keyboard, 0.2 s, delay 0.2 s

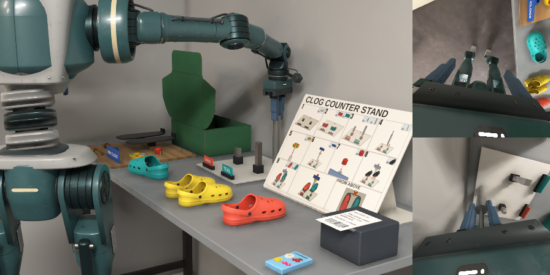R 231 325 1856, -1 100 0, -62 0 -78, 24. L -484 217 1709, 0 100 0, 100 0 -1, 110. Base. Camera 1294, 0 21 98, 100 1 0

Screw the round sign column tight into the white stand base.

R> q20 z15
